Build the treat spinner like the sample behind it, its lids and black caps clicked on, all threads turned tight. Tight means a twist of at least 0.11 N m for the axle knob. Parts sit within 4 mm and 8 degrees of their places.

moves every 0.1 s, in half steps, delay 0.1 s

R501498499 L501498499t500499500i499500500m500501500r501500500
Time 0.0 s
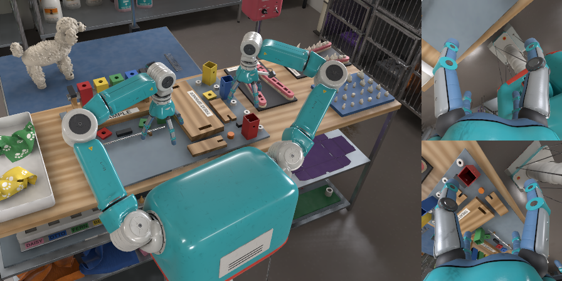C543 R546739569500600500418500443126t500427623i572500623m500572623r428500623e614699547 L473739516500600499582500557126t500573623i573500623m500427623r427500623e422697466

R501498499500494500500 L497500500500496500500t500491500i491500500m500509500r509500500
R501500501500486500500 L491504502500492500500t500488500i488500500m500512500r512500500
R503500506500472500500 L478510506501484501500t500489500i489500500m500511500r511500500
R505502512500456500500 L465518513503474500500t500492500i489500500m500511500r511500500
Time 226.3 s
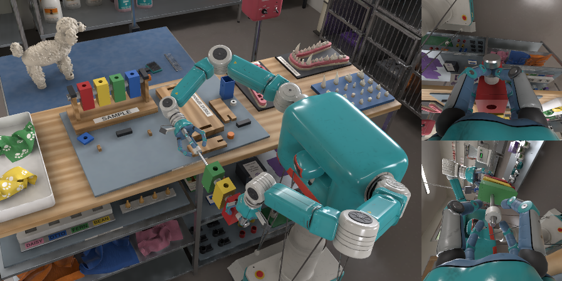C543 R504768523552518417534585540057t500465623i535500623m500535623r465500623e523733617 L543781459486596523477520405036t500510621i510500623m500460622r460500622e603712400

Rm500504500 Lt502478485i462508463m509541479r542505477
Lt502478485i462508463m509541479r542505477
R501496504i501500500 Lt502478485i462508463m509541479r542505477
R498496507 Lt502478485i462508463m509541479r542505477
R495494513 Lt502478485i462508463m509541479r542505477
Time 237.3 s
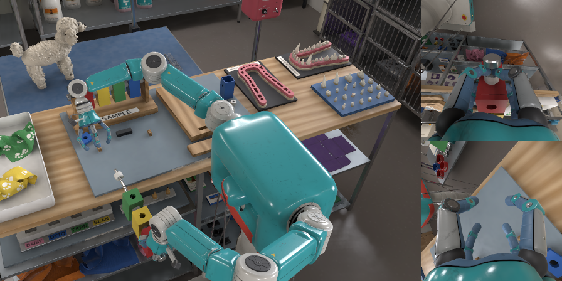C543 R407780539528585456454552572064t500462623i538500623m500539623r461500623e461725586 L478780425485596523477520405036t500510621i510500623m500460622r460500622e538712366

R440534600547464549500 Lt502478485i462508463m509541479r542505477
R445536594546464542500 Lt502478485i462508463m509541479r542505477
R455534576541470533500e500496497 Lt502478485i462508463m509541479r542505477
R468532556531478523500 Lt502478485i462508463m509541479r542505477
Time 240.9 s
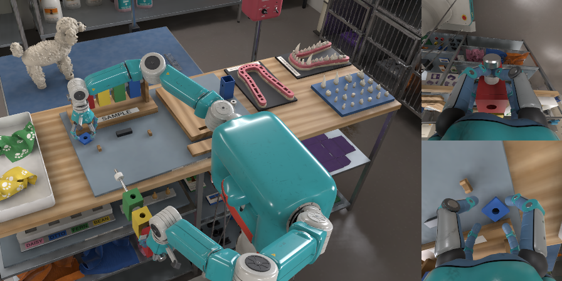C543 R390794563495600501422496562064t500462623i538500623m500539623r461500623e460725585 L478780425485596523477520405036t500510621i510500623m500460622r460500622e538712366

R464522487501500528500 Lt502478485i462508463m509541479r542505477
R467528487500500524500 Lt502478485i462508463m509541479r542505477
R480526493501500513500 Lt502478485i462508463m509541479r542505477
R496518498500500506500 Lt502478485i462508463m509541479r542505477
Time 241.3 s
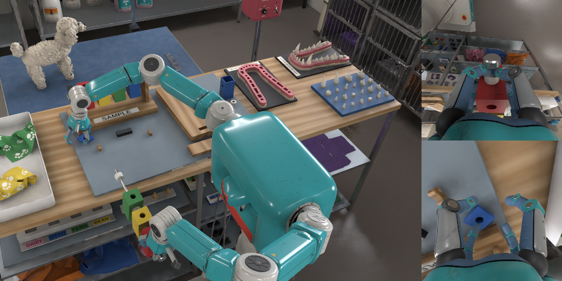C543 R382799560480598501423483562064t500462623i538500623m500539623r461500623e459727585 L478780425485596523477520405036t500510621i510500623m500460622r460500622e538712366

R501510501 Lt502478485i462508463m509541479r542505477
R503504503 Lt502478485i462508463m509541479r542505477
Lt502478485i462508463m509541479r542505477
R503498497 Lt502478485i462508463m509541479r542505477
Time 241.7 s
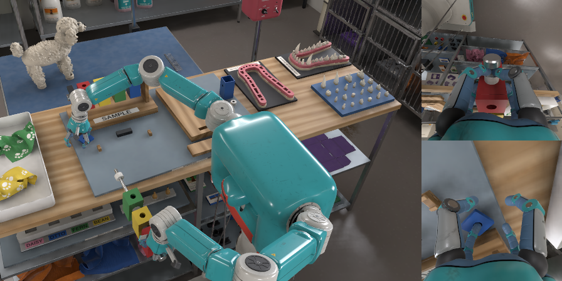C543 R382802561479598501423483562064t500462623i538500623m500539623r461500623e459728585 L478780425485596523477520405036t500510621i510500623m500460622r460500622e538712366

R505498493 Lt502478485i462508463m509541479r542505477
R508496488 Lt502478485i462508463m509541479r542505477
R508496485 Lt502478485i462508463m509541479r542505477
R506496486 Lt502478485i462508463m509541479r542505477
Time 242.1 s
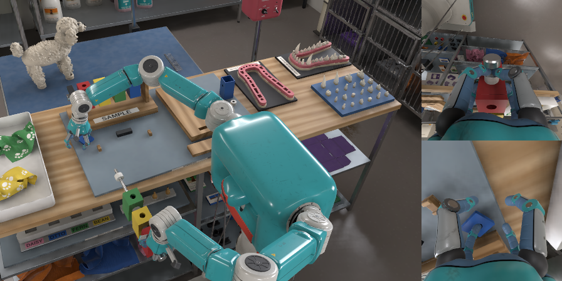C543 R383802558479598501423483562064t500462623i538500623m500539623r461500623e459728585 L478780425485596523477520405036t500510621i510500623m500460622r460500622e538712366

R506496486 Lt502478485i462508463m509541479r542505477
R506496489 Lt502478485i462508463m509541479r542505477
Lt502478485i462508463m509541479r542505477
R504496499 Lt502478485i462508463m509541479r542505477
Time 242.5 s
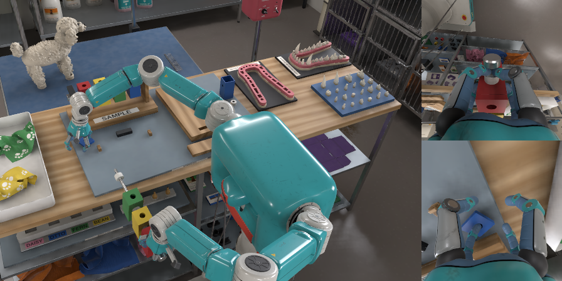C543 R384802556479598501423483562064t500462623i538500623m500539623r461500623e459728584 L478780425485596523477520405036t500510621i510500623m500460622r460500622e538712366

R503490500 Lt502478485i462508463m509541479r542505477
R503482503 Lt502478485i462508463m509541479r542505477
R505476506500500497500 Lt502478485i462508463m509541479r542505477
R511478515501500489500 Lt502478485i462508463m509541479r542505477
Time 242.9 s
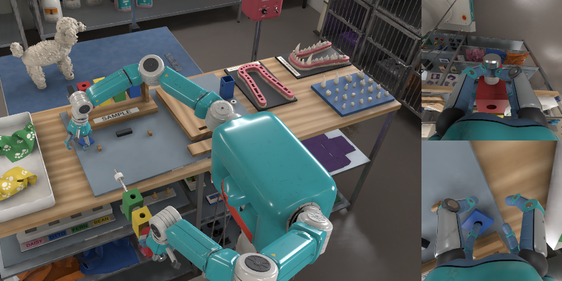C543 R384799556480598501423483562064t500462623i538500623m500539623r461500623e459727585 L478780425485596523477520405036t500510621i510500623m500460622r460500622e538712366

R518486529500502479500 Lt502478485i462508463m509541479r542505477
R522496536499502472500 Lt502478485i462508463m509541479r542505477
R521500532500502476500 Lt502478485i462508463m509541479r542505477
R515498522499500484500 Lt502478485i462508463m509541479r542505477
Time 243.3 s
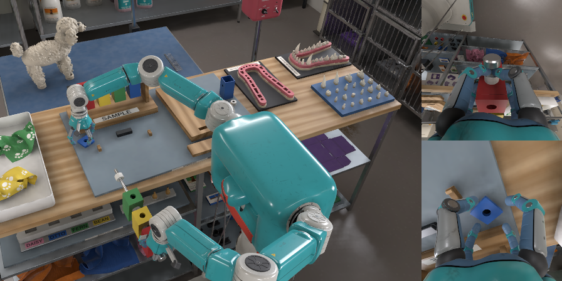C543 R389798563497600501422497563064t500462623i538500623m500539623r461500623e458728583 L478780425485596523477520405036t500510621i510500623m500460622r460500622e538712366

Lt502478485i462508463m509541479r542505477
Lt502478485i462508463m509541479r542505477
R503498500 Lt502478485i462508463m509541479r542505477
Lt502478485i462508463m509541479r542505477
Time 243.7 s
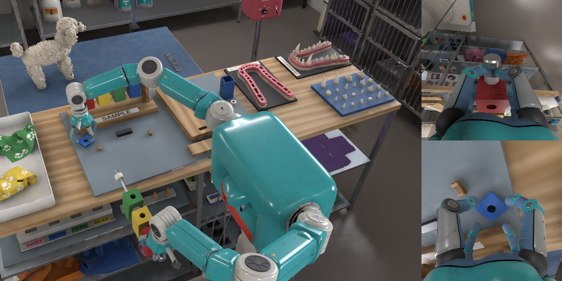C543 R389798564500600501422500563064t500462623i538500623m500539623r461500623e458728583 L478780425485596523477520405036t500510621i510500623m500460622r460500622e538712366

Lt502478485i462508463m509541479r542505477
Lt502478485i462508463m509541479r542505477
Lt502478485i462508463m509541479r542505477
Lt502478485i462508463m509541479r542505477
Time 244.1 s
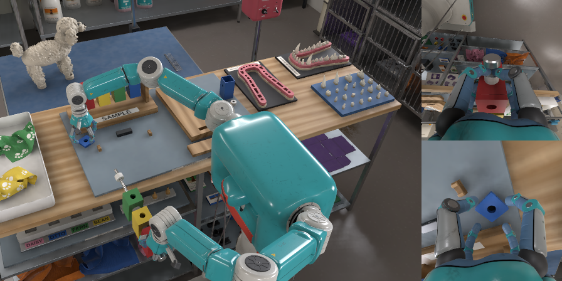C543 R389798564500600501422499563064t500462623i538500623m500539623r461500623e458728583 L478780425485596523477520405036t500510621i510500623m500460622r460500622e538712366

Lt502478485i462508463m509541479r542505477
Lt502478485i462508463m509541479r542505477
Lt502478485i462508463m509541479r542505477
Lt502478485i462508463m509541479r542505477
